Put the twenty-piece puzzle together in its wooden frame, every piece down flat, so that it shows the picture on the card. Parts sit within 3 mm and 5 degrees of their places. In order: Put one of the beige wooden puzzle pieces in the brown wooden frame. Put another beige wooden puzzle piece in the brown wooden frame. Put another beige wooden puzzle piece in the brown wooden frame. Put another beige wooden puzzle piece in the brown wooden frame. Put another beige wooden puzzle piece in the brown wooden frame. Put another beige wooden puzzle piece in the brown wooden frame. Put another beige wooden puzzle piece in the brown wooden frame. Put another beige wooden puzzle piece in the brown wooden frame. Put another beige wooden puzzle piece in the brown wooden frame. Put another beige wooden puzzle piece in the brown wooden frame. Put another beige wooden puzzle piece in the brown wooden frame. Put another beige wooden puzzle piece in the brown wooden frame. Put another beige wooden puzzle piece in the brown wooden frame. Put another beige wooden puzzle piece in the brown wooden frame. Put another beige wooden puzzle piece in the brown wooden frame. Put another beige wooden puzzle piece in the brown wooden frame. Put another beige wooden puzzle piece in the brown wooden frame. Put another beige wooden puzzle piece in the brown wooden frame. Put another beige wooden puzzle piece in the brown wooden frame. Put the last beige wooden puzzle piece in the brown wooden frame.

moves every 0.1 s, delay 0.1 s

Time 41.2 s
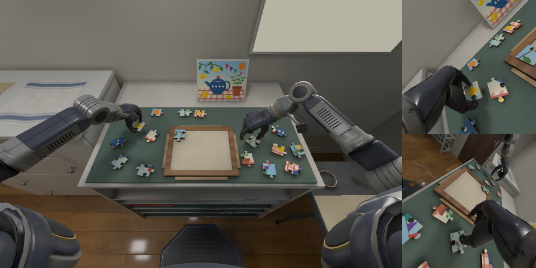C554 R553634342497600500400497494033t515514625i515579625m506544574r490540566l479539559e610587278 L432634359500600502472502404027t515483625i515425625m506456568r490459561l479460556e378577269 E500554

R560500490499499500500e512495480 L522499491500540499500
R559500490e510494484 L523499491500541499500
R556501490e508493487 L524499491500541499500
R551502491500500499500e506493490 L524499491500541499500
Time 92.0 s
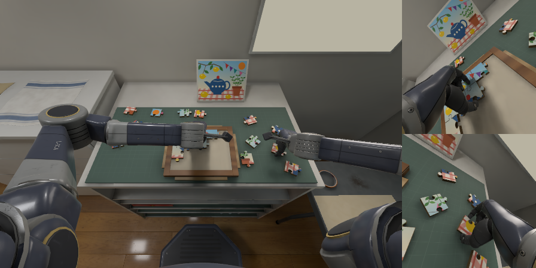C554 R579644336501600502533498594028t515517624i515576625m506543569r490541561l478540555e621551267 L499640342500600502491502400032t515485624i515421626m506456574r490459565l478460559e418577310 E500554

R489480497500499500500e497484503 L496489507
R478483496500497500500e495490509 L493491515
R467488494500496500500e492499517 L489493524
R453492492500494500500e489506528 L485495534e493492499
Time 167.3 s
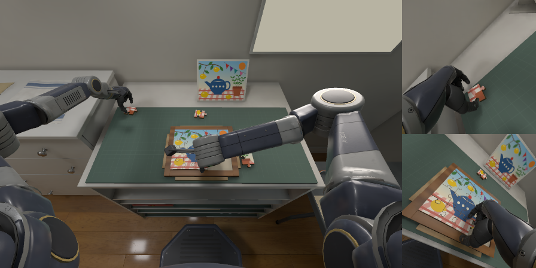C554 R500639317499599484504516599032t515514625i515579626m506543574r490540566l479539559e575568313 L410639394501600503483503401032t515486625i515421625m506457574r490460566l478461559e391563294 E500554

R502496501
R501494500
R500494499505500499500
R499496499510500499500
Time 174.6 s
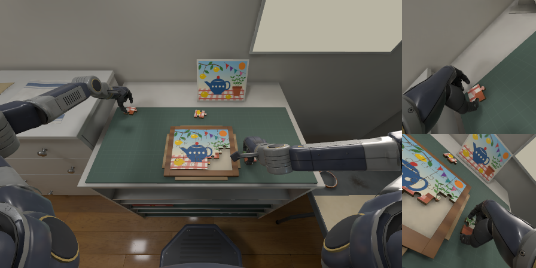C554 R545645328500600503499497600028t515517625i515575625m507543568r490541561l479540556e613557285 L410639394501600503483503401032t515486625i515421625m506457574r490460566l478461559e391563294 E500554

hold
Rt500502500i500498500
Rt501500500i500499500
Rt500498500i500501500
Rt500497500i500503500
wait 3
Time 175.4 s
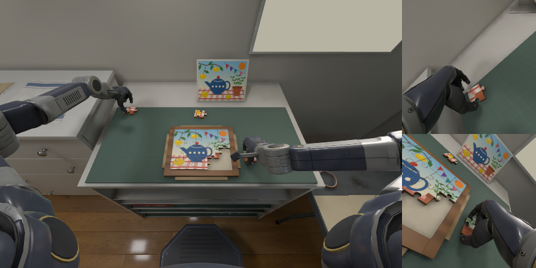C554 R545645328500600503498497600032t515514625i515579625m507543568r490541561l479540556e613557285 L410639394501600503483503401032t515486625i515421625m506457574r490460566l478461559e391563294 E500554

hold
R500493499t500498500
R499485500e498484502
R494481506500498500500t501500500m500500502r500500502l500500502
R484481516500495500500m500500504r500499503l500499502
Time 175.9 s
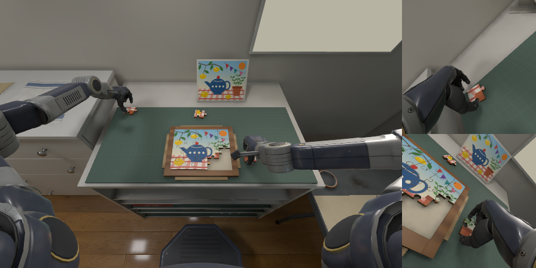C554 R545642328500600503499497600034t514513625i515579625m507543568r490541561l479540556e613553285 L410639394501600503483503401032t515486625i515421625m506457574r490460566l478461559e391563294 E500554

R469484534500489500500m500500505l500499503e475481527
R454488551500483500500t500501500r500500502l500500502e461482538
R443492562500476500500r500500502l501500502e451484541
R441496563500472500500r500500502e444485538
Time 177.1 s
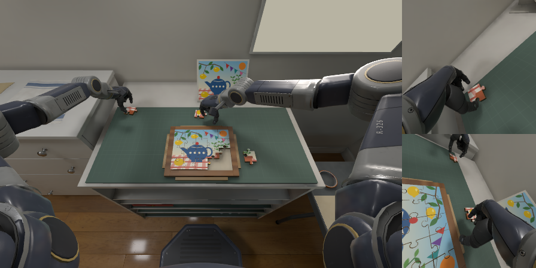C554 R508634369498600501426498567033t515514625i515579625m507543574r490540566l479539560e587553308 L410639394501600503483503401032t515486625i515421625m506457574r490460566l478461559e391563294 E500554

R534500466500468500500e535537473
R547500451501469501500e541526463
R556502441501471501500e543518455
R556504441500476500500e538512453
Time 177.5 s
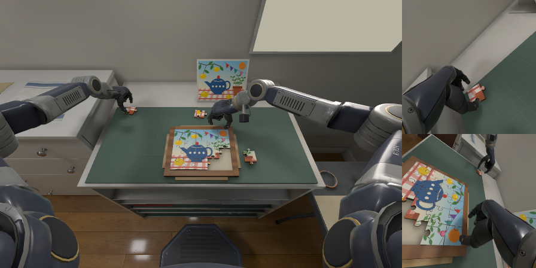C554 R522635355497600501404497529033t515514625i515579625m506543574r490540566l479539560e603569296 L410639393501600503483503401032t515486625i515421625m506457574r490460566l478461559e391563294 E500554

R551507447499481499500e530508456
R540508457499485499500e520505466
R529507468499490499500e513504474
R519506479499494499500e507502484
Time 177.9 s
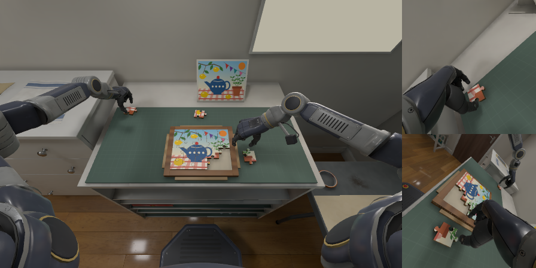C554 R543637334496600501400496499033t515514625i515579625m506543574r490540566l479539560e616573276 L410639394501600503483503401032t515486625i515421625m506457574r490460566l478461559e391563294 E500554

R511505487499496499500
R506504492
hold
hold
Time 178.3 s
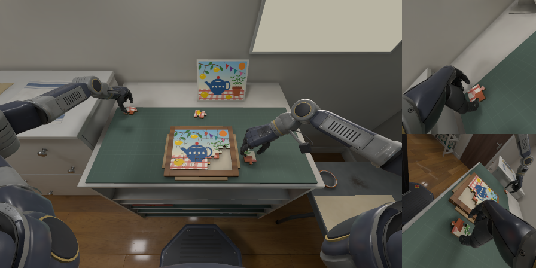C554 R549639327497600500400497493033t515514625i515579625m506543574r490540566l479539560e619574270 L410639394501600503483503401032t515486625i515421625m506457574r490460566l478461559e391563294 E500554

hold
R501500499
hold
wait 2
R500504499500501500500
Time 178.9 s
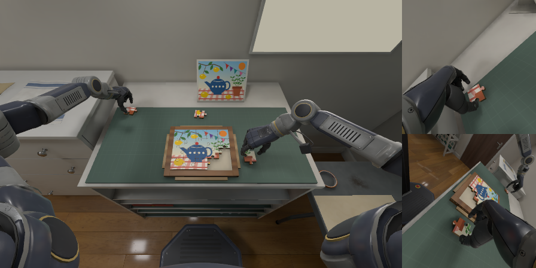C554 R549639327497600500400497493033t515514625i515579625m506543574r490540566l479539560e619574270 L410639394501600503483503401032t515486625i515421625m506457574r490460566l478461559e391563294 E500554

R500509498500502500500
R500511498500502500500
R500510498
R500508499
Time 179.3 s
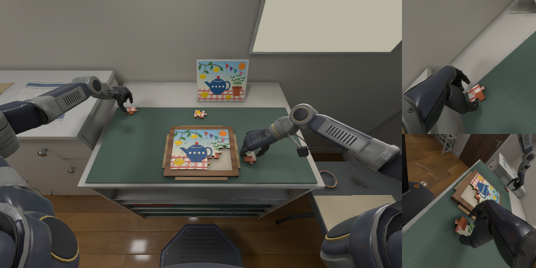C554 R549643327497600500400497495033t515514625i515579625m506543574r490540566l479539560e619576270 L410639394501600503483503401032t515486625i515421625m506457574r490460566l478461559e391563294 E500554

R500505500
R500502499
R500501499
hold
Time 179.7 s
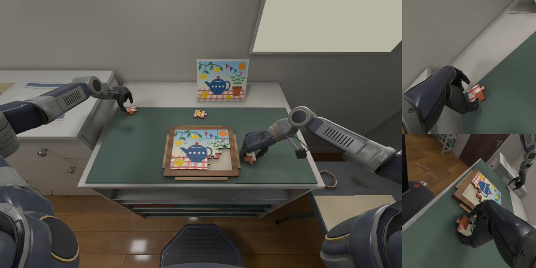C554 R549645327497600500400497495033t515514625i515579625m506543574r490540566l479539560e618578269 L410639394501600503483503401032t515486625i515421625m506457574r490460566l478461559e391563294 E500554

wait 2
Rt500505500i500495500
hold
Rt500505500i500495500
Rt500502500i501498500
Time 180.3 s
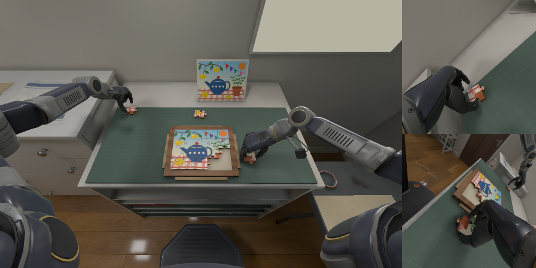C554 R549646327497600500400497495029t515516625i515576625m507543574r490540566l479539560e618578270 L410639394501600503483503401032t515486625i515421625m506457574r490460566l478461559e391563294 E500554

Rt500504499i501496499m500500498r500500498l500500498
Rm500500497r500500497
Rt500505499i500495499m500500497l500500497
Rm500500497r500501497
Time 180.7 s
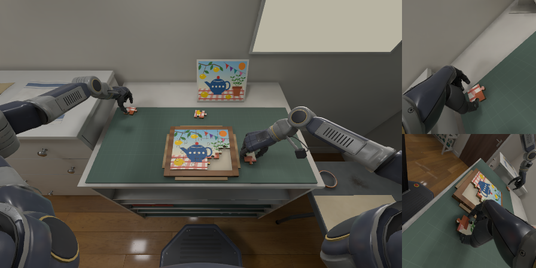C554 R549646327497600500400497495028t515516624i515576625m507543573r490540564l479539558e618578270 L410639394501600503483503401032t515486625i515421625m506457574r490460566l478461559e391563294 E500554

hold
Rm500500497l500501498
hold
R500496499
R500489499e502491502
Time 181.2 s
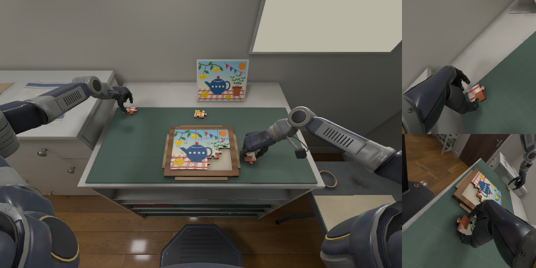C554 R549646327497600500400497495028t515517624i515576625m507543569r490541561l478540555e618578270 L410639394501600503483503401032t515486625i515421625m506457574r490460566l478461559e391563294 E500554

R499483499
R497481499
R492482499
R486485500
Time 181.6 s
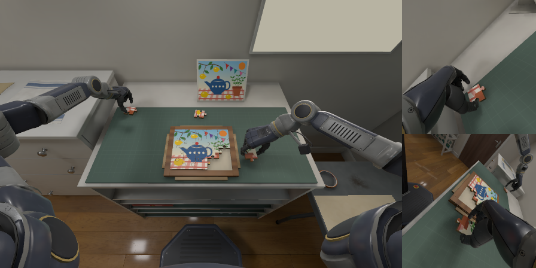C554 R548638327497600500400497495028t515517624i515576625m507543568r490541561l478540555e619574270 L410639394501600503483503401032t515486625i515421625m506457574r490460566l478461559e391563294 E500554

R479490501
R472494502500501500500e491494521
R468498502
R469501501
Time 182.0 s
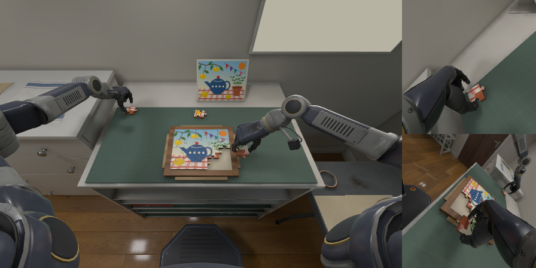C554 R539634328497600500400497496028t515517624i515576625m507543568r490541561l478540555e617571276 L410639394501600503483503401032t515486625i515421625m506457574r490460566l478461559e391563294 E500554

R473503501
R479505501
R484506500e491500513
R489506500e493499510
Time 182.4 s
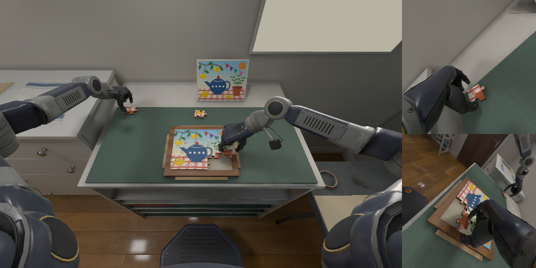C554 R526636329497600500400497496028t515517624i515576625m507543568r490541561l478540555e612572284 L410639394501600503483503401032t515486625i515421625m506457574r490460566l478461559e391563294 E500554

R493505500500501500500e495503506
R496504499
R498503499
hold
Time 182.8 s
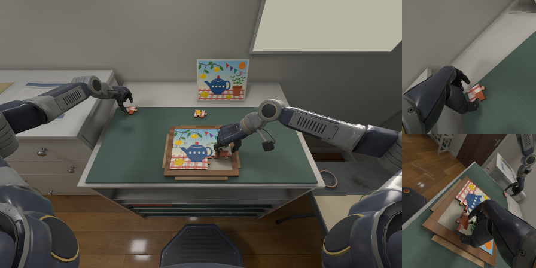C554 R523638329497600500400497497028t515517624i515576625m507543568r490541561l478540555e610573287 L410639394501600503483503401032t515486625i515421625m506457574r490460566l478461559e391563294 E500554

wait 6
R501500498
hold
R501500498
R501501499
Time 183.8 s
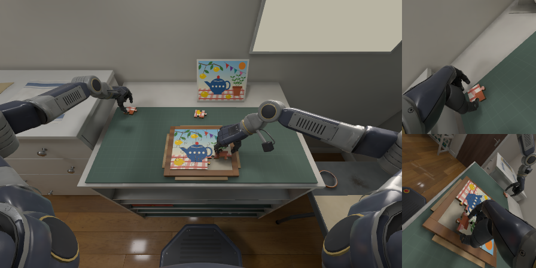C554 R523639329497600500400497497028t515517624i515576625m507543568r490541561l478540555e610573287 L410639394501600503483503401032t515486625i515421625m506457574r490460566l478461559e391563294 E500554

R501502499
R501502499
R501502499
R500502499
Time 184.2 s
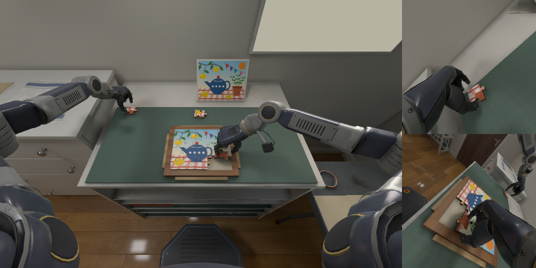C554 R523640329497600500400497497028t515517624i515576625m507543568r490541561l478540555e610574286 L410639394501600503483503401032t515486625i515421625m506457574r490460566l478461559e391563294 E500554

hold
hold
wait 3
Rt500503500i500498500
Rt500499500i500499500
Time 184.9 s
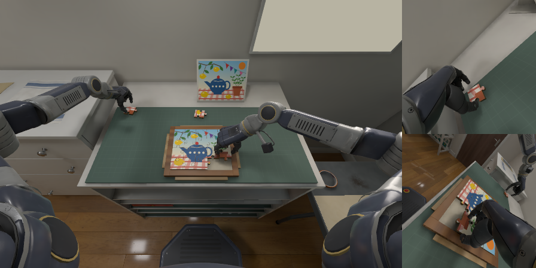C554 R523640329497600500400497497028t515516624i515575625m507543568r490541561l478540555e610574286 L410639394501600503483503401032t515486625i515421625m506457574r490460566l478461559e391563294 E500554

Rt500498500i500502500
Rt500498500i500502500
Ri500502500
hold
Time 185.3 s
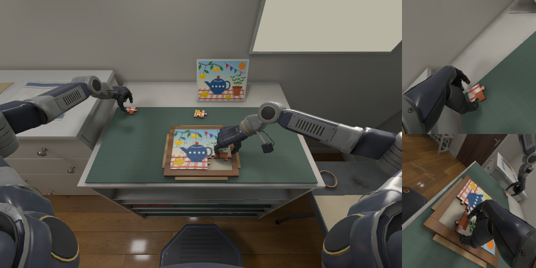C554 R523640329497600500400497497031t515514624i515576625m507543568r490541561l478540555e610574286 L410639394501600503483503401032t515486625i515421625m506457574r490460566l478461559e391563294 E500554

Ri500502500
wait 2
R501496499
R500492500
R499489502500502500500m500500502r500500502l500500502
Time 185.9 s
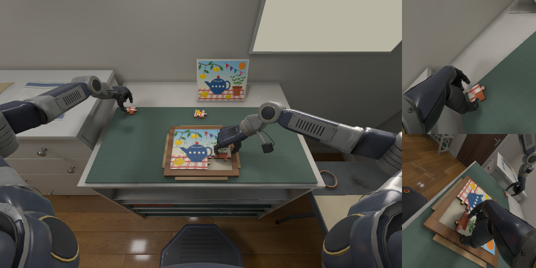C554 R523640329497600500400497497032t515514624i515578625m507543568r490541561l478540555e610574286 L410639394501600503483503401032t515486625i515421625m506457574r490460566l478461559e391563294 E500554

R497489506500506500500m500500504r500499503l501499502
R493490514500514500500m500500505l501499503
R488492523500521500500r500500502l501499502e493487512
R485496531500528500500i500501501m500500502r500500502l500500502e487481519
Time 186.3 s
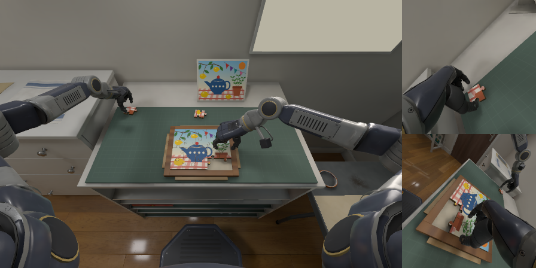C554 R522635333497600500400498508032t515514624i515578625m507543572r490540564l479539557e610571288 L410639394501600503483503401032t515486625i515421625m506457574r490460566l478461559e391563294 E500554

R483499537501533500500r500500502e482473524
R482499538501534500500
R483498535501532500500e474484525 Le502502503
R483498534501531500500e476510519
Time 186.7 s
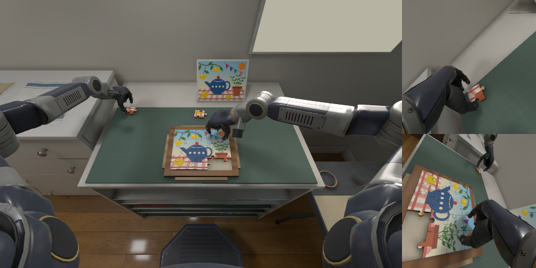C554 R515635348498600500415498552033t515514624i515579626m507543574r490540566l478539559e602560298 L410639394501600503483503401032t515486625i515421625m506457574r490460566l478461559e391563294 E500554

R481499540501535500500e469524521
R479500545501540500500m500500501e456520526
R479501545501541500500e449511526
R481502542501538500500
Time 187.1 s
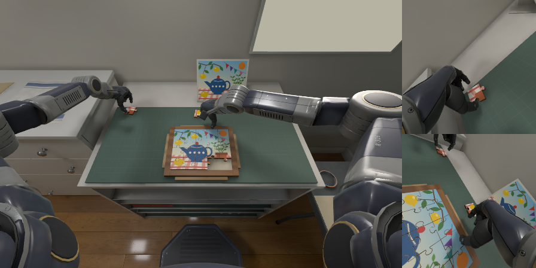C554 R506634366498600501454498589033t515514624i515579626m507543574r490540566l478539559e588566308 L410639394500600503483503401032t515486625i515421625m506457574r490460566l478461559e391563294 E500554

R484504535501532499500
R488506527501525499500
R492506519501519499500
R496506512501513499500
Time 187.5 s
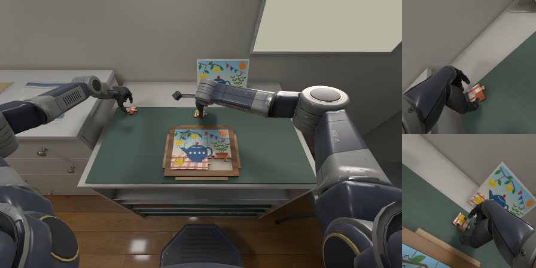C554 R499636383499600502501498600033t515514624i515579626m507543575r490540566l478539559e566569315 L410639394501600503483503401032t515486625i515421625m506457574r490460566l478461559e392563294 E500554

R498505507501508500500
R499504504501504500500
R500503501500502500500
hold
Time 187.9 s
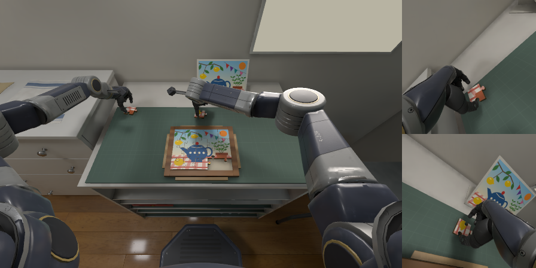C554 R497639387500600503515497599033t515514624i515579626m507543575r490540566l478539559e558571316 L410639394501600503483503401032t515486625i515421625m506457574r490460566l478461559e391563294 E500554

R501500499
hold
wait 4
R502499498
hold
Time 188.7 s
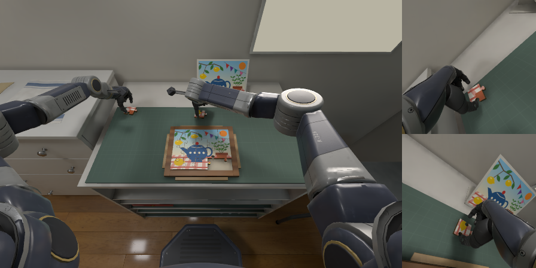C554 R497639387500600502515498599033t515514624i515579626m507543575r490540566l478539559e557571316 L410639394501600503483503401032t515486625i515421625m506457574r490460566l478461559e391563294 E500554

hold
hold
R501504499e497500500
R502509498e497501500
R502511498e497505499
